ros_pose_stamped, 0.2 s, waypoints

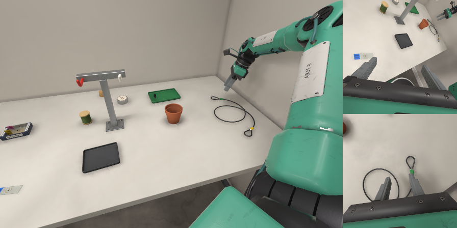R 503 -784 106, 29 21 -93, 56 -83 -2, 44. L 559 168 184, 13 -81 -57, -79 -44 44, 110. Base. Head -42 37. Camera 120 -59 500, 60 -53 -60, -67 -75 0
right_pose: {position: {x: 0.5031, y: -0.7844, z: 0.1057}, orientation: {x: -0.941, y: -0.287, z: -0.171, w: 0.060}}
right_gripper: {position: 0.0436}
left_pose: {position: {x: 0.5591, y: 0.1680, z: 0.1841}, orientation: {x: 0.808, y: -0.364, z: 0.257, w: 0.386}}
left_gripper: {position: 0.1100}
base: {forward: 0.0000, left: 0.0000, turn_left: 0.000}
head: {pan: -0.728, tilt: 0.638}

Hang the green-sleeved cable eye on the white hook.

right_pose: {position: {x: 0.5082, y: -0.8149, z: 0.0901}, orientation: {x: -0.947, y: -0.285, z: -0.141, w: 0.047}}
left_pose: {position: {x: 0.5588, y: 0.1676, z: 0.1842}, orientation: {x: 0.807, y: -0.364, z: 0.257, w: 0.387}}
